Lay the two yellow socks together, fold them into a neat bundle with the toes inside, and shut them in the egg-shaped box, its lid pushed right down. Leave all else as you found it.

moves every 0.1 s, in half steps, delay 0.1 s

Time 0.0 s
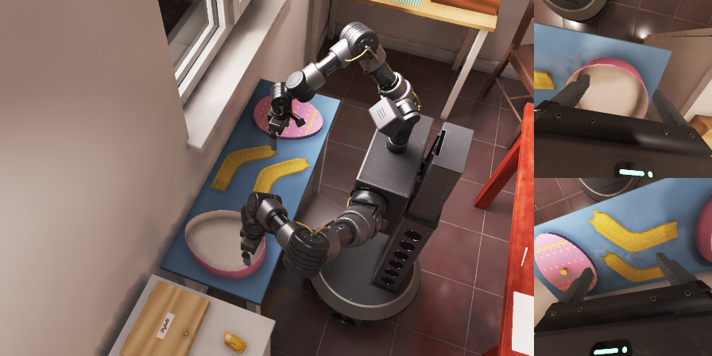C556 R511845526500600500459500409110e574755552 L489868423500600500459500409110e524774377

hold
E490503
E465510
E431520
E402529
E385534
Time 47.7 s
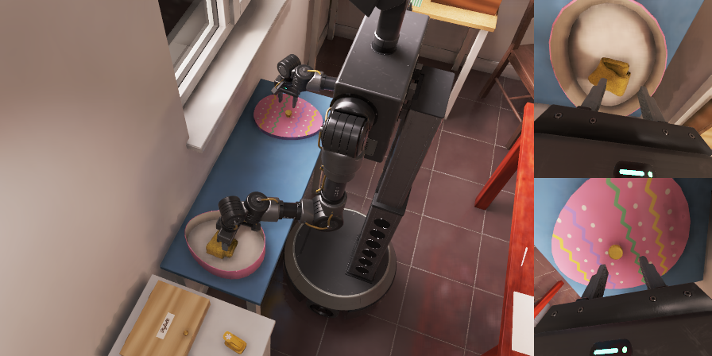C556 R522882601500600500412500548056e591830572 L466871432489599500463496407056e548831437

L502500499500500500500
hold
hold
hold
R504518490500506500497 L509500518498500505500
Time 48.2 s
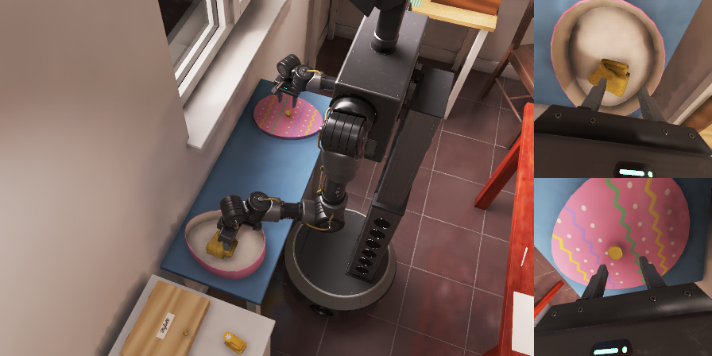C556 R522882601500600500412500548056e591830572 L467871432489599500463496407056e548831437

R509534479500510500496 L524500538496500512500
R511548478500510500500 L542498563497500514500e565494468
R509550486 L554496580501500513500e562490456
R505548491 L560496590506500509500e549488455
R501538497500502500460 L559498593508502503500e531490459
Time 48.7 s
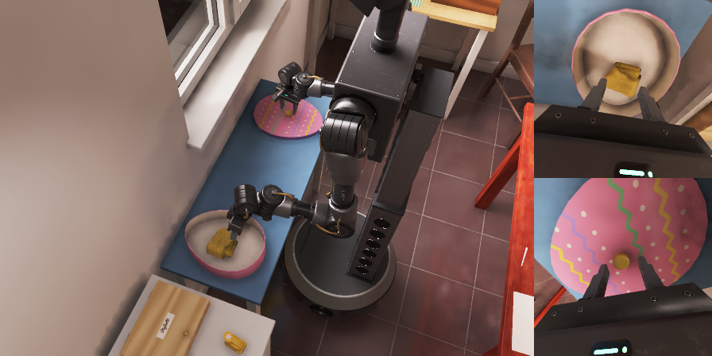C556 R524892597500600500415500553052e591831565 L475870445480598499464491407056e561829427

R498522501500502500460 L559498593509502494500e512494471
R498508501500500500462 L555498588507502491500e497498486
L544496573506500489500e492502501
L532498552504500490500e491504510
L516498530e496504510
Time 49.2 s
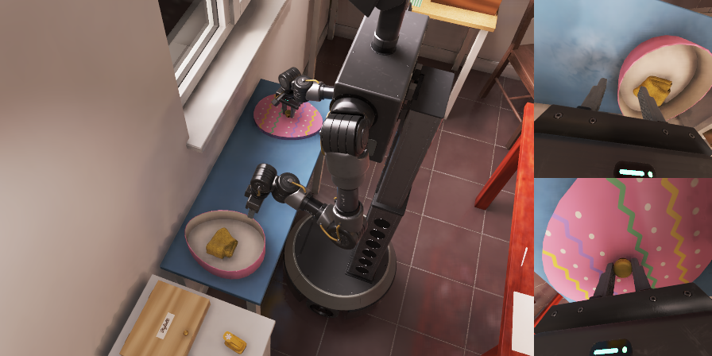C556 R523895597500600500416501554029e590831564 L489870467485599504463498407056e561828422

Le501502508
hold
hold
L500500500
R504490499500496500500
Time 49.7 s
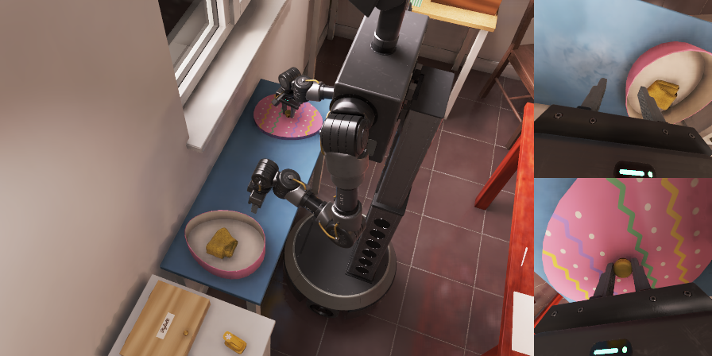C556 R523895597500600500416501554029e590831564 L490870468486599505463499407056e561829423

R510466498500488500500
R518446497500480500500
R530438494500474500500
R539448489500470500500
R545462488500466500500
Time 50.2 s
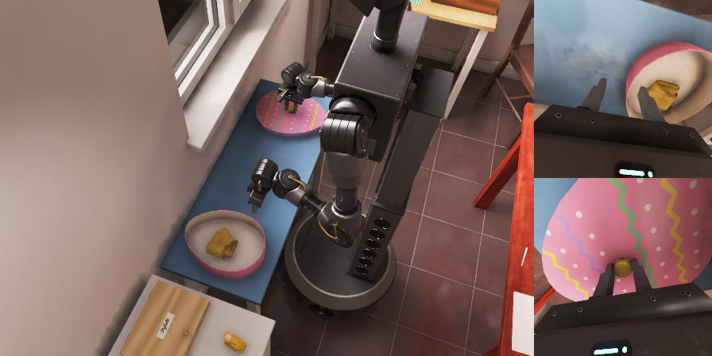C556 R528885596500600500409500541030e600831569 L490870468486599505463499407056e561829423

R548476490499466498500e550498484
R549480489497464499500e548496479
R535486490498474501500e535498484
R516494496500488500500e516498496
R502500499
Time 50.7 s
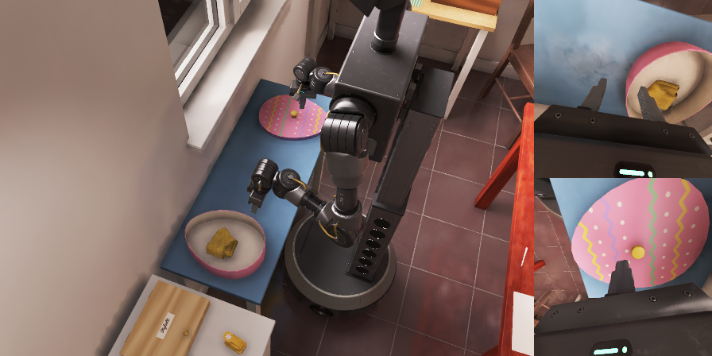C556 R538879593500600500401500515000e609830566 L490870468486599505463499407056e561829423

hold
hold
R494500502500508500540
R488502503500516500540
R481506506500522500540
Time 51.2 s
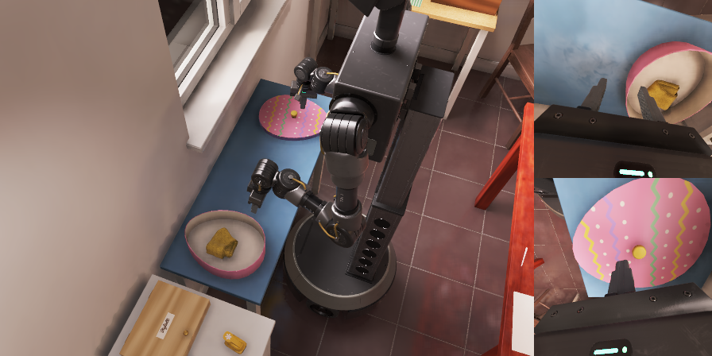C556 R537879594500600500402500518000e608830567 L490870468486599505463499407056e561829423

R475508508500526500540
R475508508500528500539
R476508505500530500500
R479510506500526500500
R483514505500520500500
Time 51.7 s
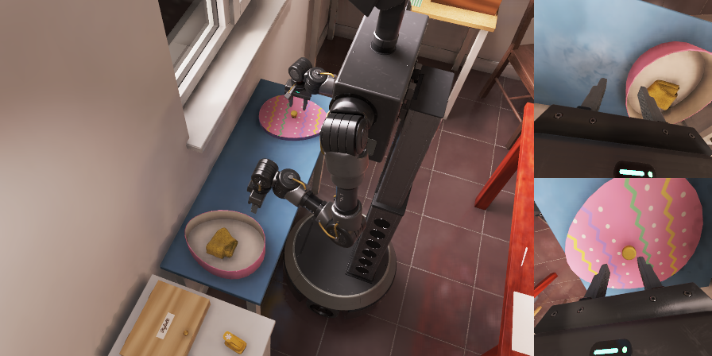C556 R532882595501600500409501540052e602831569 L490870468486599505463499407056e561829423

R488520503501512502500
R496528500
R500540500500502500500
R503548501
R500548500
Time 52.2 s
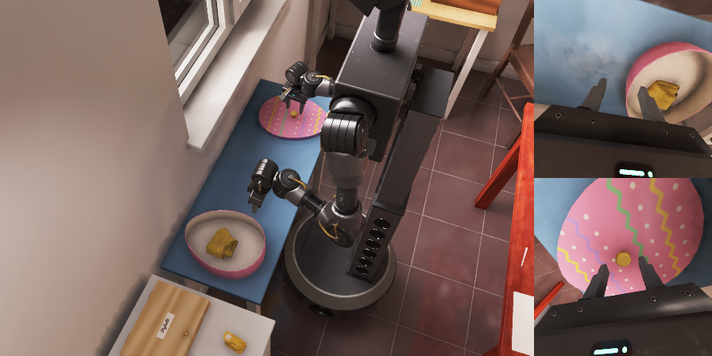C556 R530889596500600500412500547052e599831565 L490870468486599505463499407056e561829423

R500540500
R500524500
R500508500
hold
R500498500500500500460
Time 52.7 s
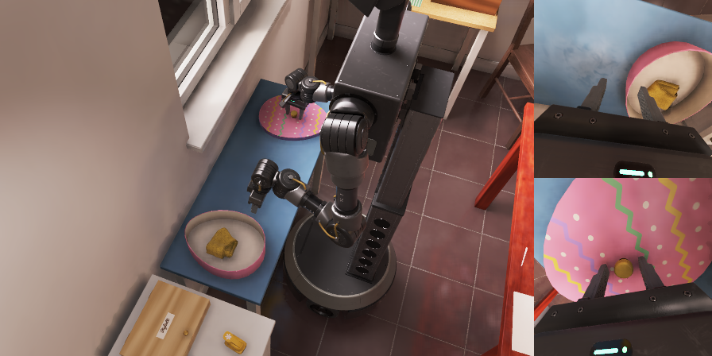C556 R530896596500600500412500547052e597831562 L490870468486599505463499407056e561829423

R500500500500500500460
R500500500500500500460
R500500500500500500462
hold
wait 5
R504476499500494500500
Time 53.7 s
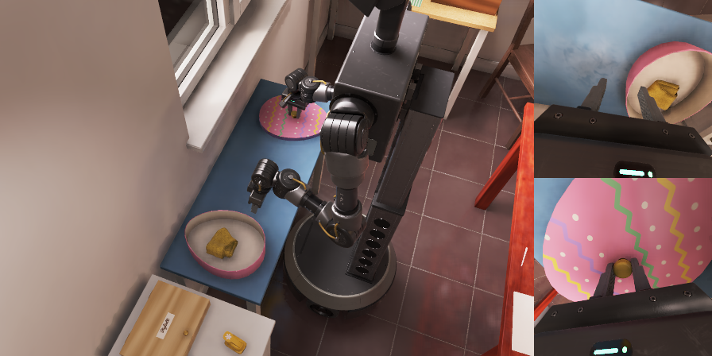C556 R530896596500600500412500547029e597831561 L490870468486599505463499407056e561829423

R510454498500488500500
R517440495500480500500
R527442493500474500500
R533454491500468500500
R537468490500466500500
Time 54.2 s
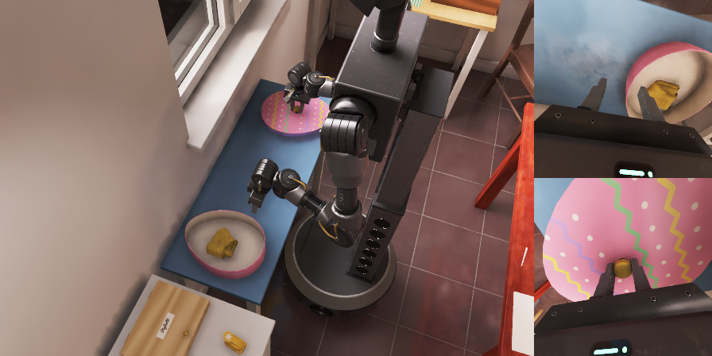C556 R534884595500600501406500533029e606831566 L490870468486599505463499407056e561829423

R537476490500466500500
R539478489499466498500
R539480489499468498500
R537480490500466500500
R537480490500466500500
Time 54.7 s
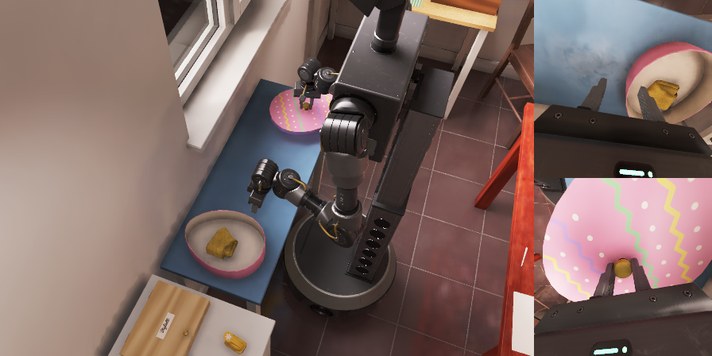C556 R543878592500600500400500504029e616829564 L490870468486599505463499407056e561829423

R537480490500468500500
R529484493500476500500
R521490494500482500500
R512494497499490498500
hold
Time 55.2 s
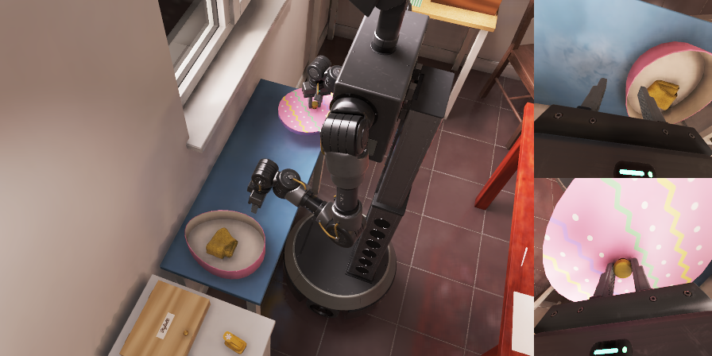C556 R551874590500600500402500481029e622828561 L490870468486599505463499407056e561829423

hold
hold
hold
B500500502
B500500508
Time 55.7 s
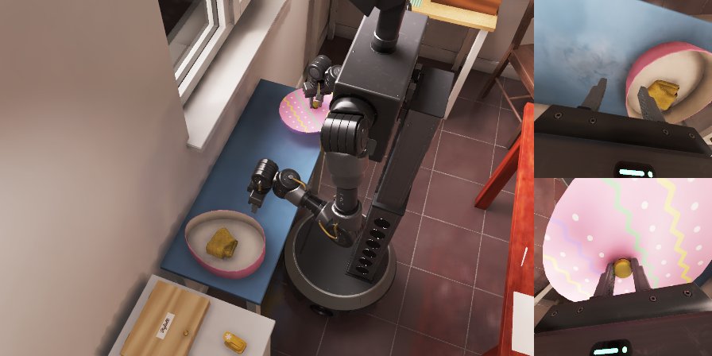C556 R551874590501600500402501481029e621828562 L490870468486599505463499407056e561829423

B500500518
B500500528
B500500537
R497498499 L501500497 B500500545
B500500553
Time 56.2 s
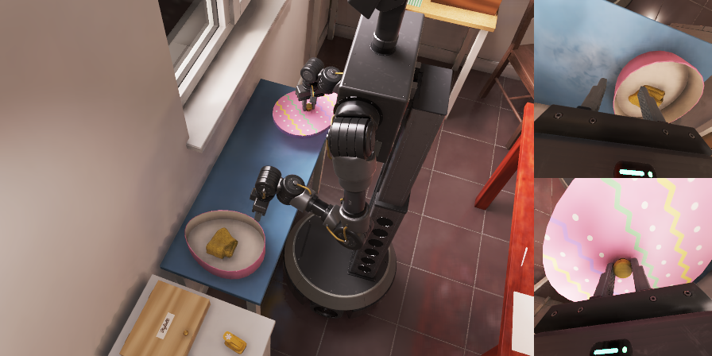C556 R540874585500600500405500470029e614828565 L494870457486599503474499403056e569829420

R499500498 B500500560
B500500566
B500500571
L500500498 B500500574
B500500579
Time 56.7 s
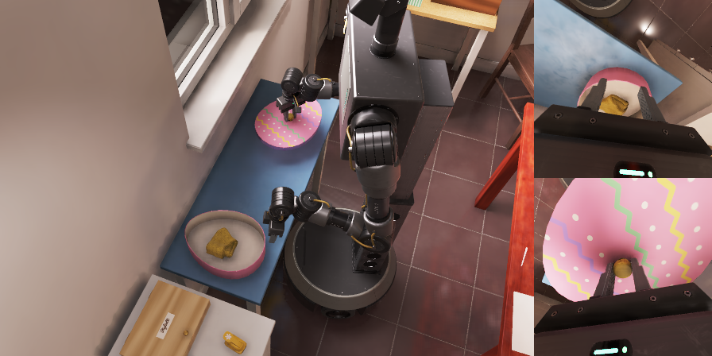C556 R517874567501600500417501444029e595828569 L509870431486599499502499400056e589828418

B500500581
R498498500500498502500 B500500580
B500500580
R500498500500500500500 B500500580
B500500579
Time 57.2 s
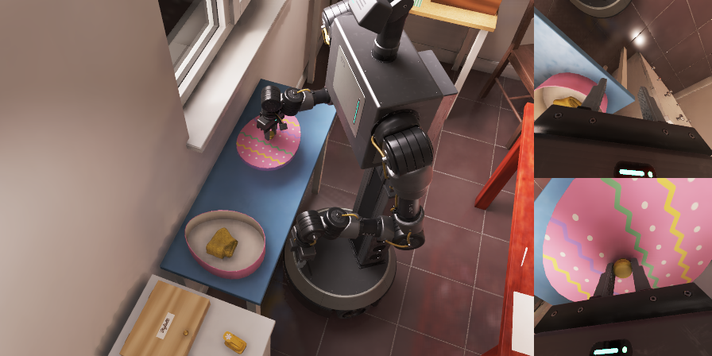C556 R500874545500600500436500423029e573828567 L529870412486599495529499404056e613829421

B500500572
B500500569
B500500563
R502500501 B500500558
B500500549
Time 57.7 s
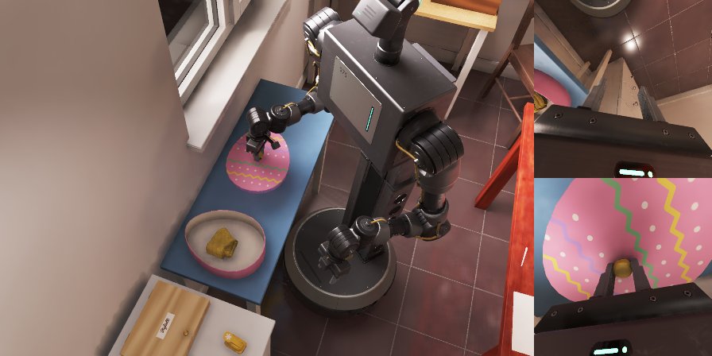C556 R490874521500600500457500410029e555828561 L552870399488599492552499415056e630829430

B500500541
B500500533
L499500502 B500500524
R499500502 B500500515
R500500503 L497500500
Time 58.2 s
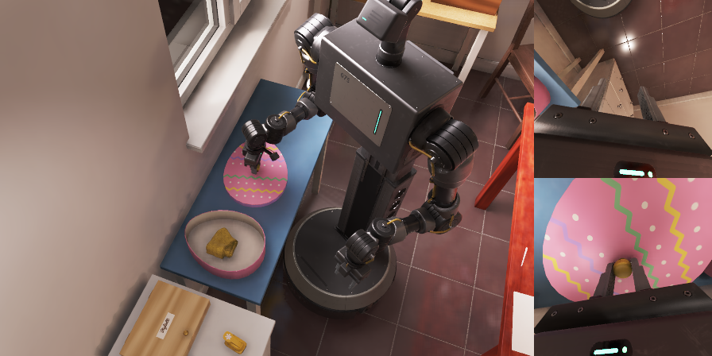C556 R488874509500600500468500405029e548828557 L563870396489599491562499421056e638828435

hold
hold
hold
R492500484500492500500
R486500466500482500500
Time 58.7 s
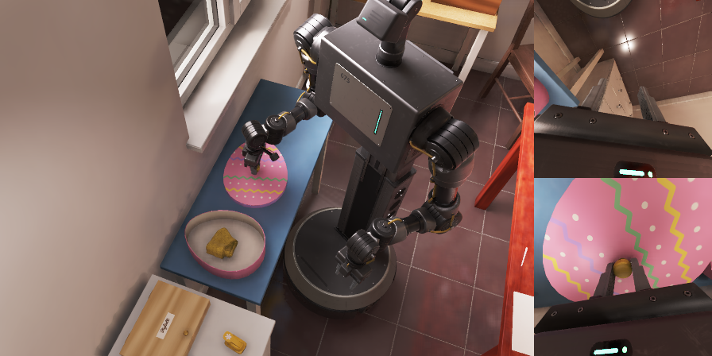C556 R488874509500600500469500405029e548828556 L563870396489599490562499421056e637829434

R478500447500472500500
R471500437500466500500
R467500429500462500500
R468500427500460500500
R469500425500460500500
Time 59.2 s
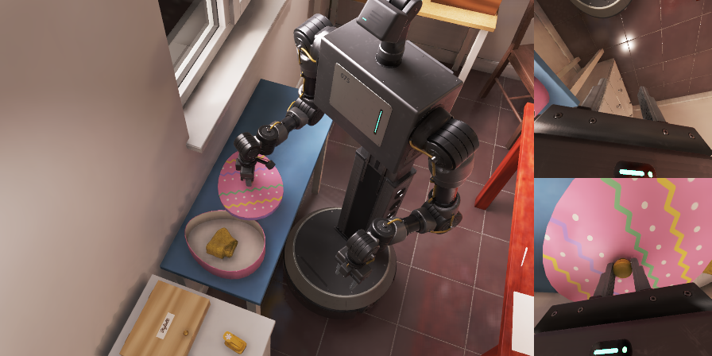C556 R481875493500600501499501400029e537831545 L563870396489599491562499421056e637829434

R469500425497460500500
R468500427497462500500
R468500427500462500500
R467500429500460500500
R467500426500460500500
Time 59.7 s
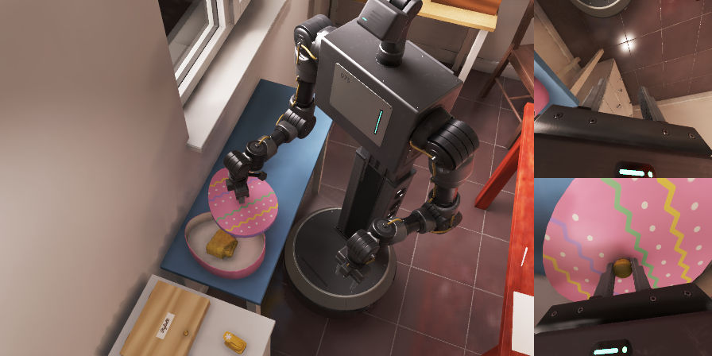C556 R473875475500600501533501406029e526830530 L563870396489599490562499421056e637829434

R468500427499460502500
R468498427499462502500
R468498427500462500500
R468498427500460500500
R469500430499462502500
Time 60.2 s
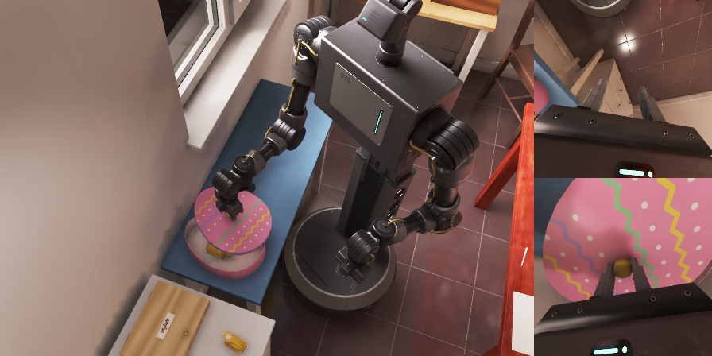C556 R464875454500600501566501425029e516826514 L563870396489599491562499421056e637829434

R472500432497464500500
R475500445498470499500
R480498457500478500500
R488498476500486500500
R496498489
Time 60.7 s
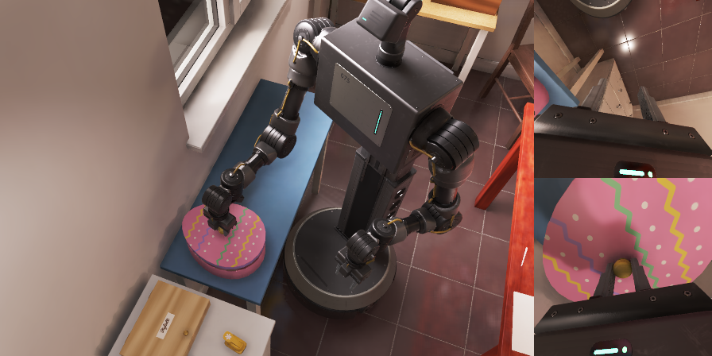C556 R459876443500600500580500439029e508821503 L563870396489599491562499421056e637829434

hold
hold
R500500500
hold
hold
R504504498500498500500
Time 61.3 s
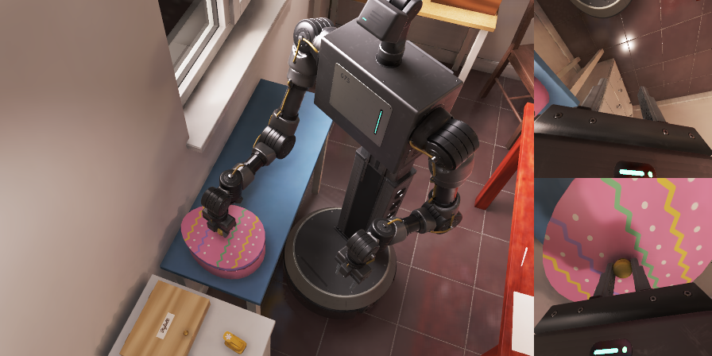C556 R459876443500600500580500440029e508821503 L563870396489599491562499421056e637829434

R506510495
R506514495
R504516498
R501516498
R500516500
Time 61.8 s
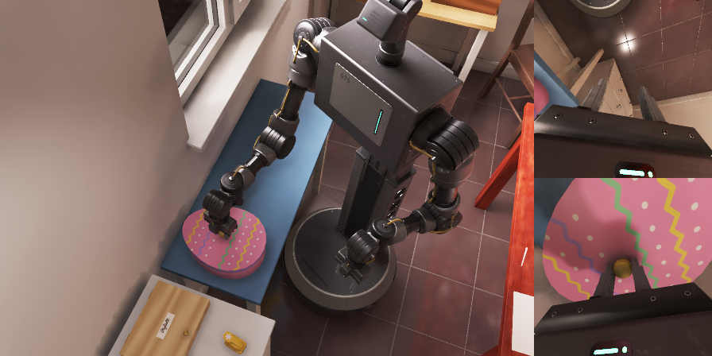C556 R460879442500600500580500441029e508821503 L563870396489599491562499421056e637829434

R500514500
R502516501
R500516500
R499514502
R499508502
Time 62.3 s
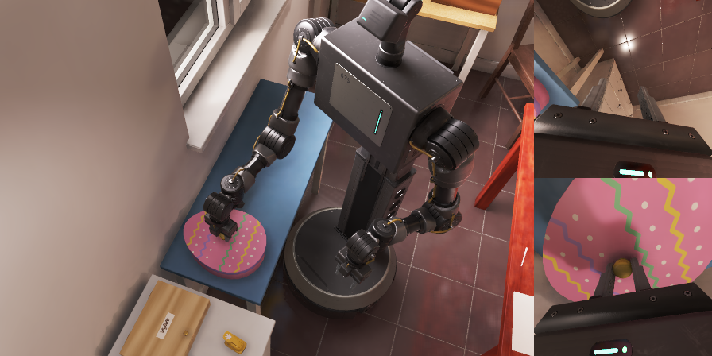C556 R460883442500600500580500441029e508820502 L563870396489599491562499421056e637829434

L500500500
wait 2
R499506502500500500528
R499504502
R500500500
R500490500
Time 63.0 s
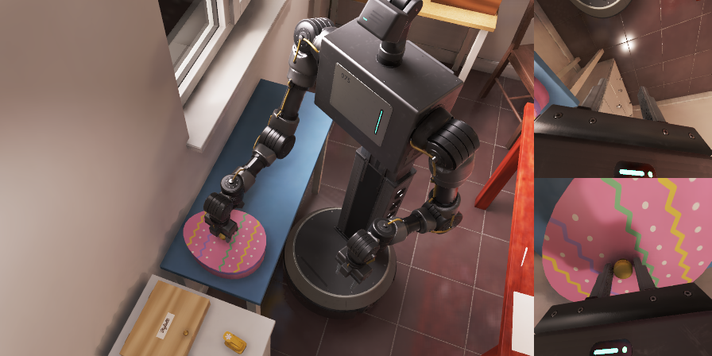C556 R460883442500600500580500441051e508821503 L563870396489599491562499421056e637829434

R502472501499500502500
R502456501498500503500
R504442508492500507500
R506438518489500507500
R515452539488500509500
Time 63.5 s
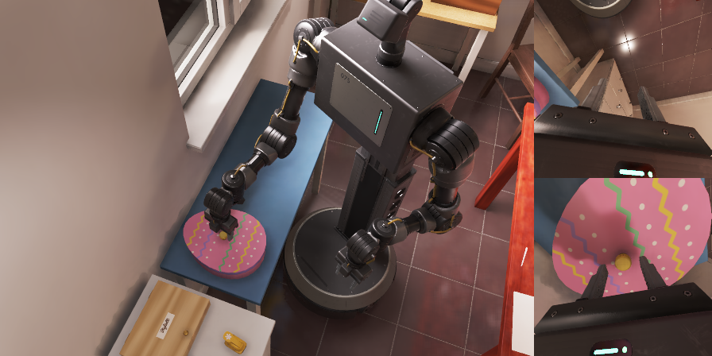C556 R460874443497600496580500441057e512823506 L563870396489599491562499421056e637829434

R522470560487500510500
R530486579487500510500
R534490587487500510500
R535494588490500510500
R532496583493500509500
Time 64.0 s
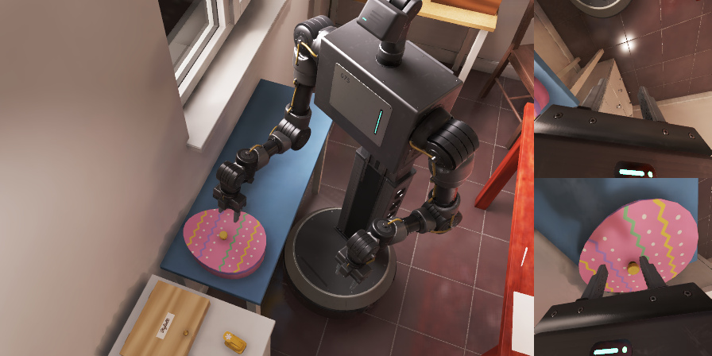C556 R467867460488598485581501441057e529830523 L563870396489599491562499421056e637829434

R524496567497500508500
R517498546
R509500525
hold
hold
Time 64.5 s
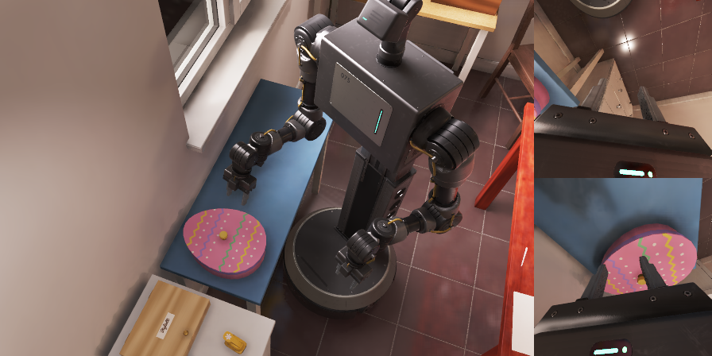C556 R471866472484597482581502441057e538831531 L563870396489599491562499421056e637829434

R500500500
hold
hold
hold
hold
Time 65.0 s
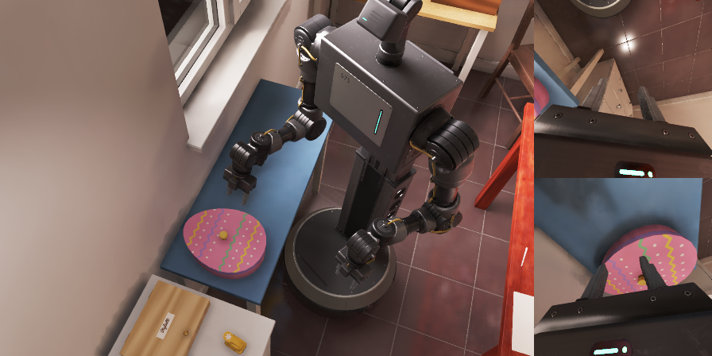C556 R471866472484597483581503441057e537831531 L563870396489599491562499421056e637829434

hold
hold
hold
hold
hold
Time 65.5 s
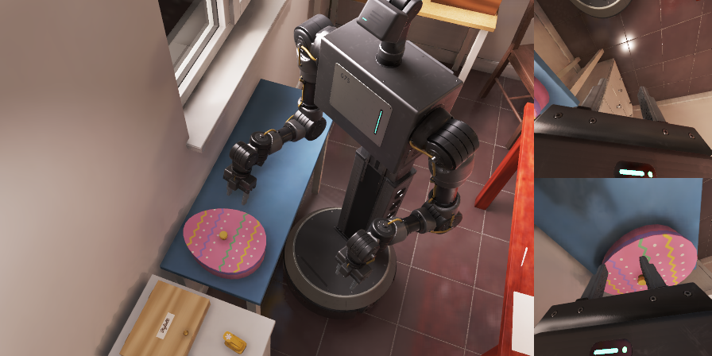C556 R471866472484597483581503441057e537831531 L563870396489599491562499421056e637829434

done
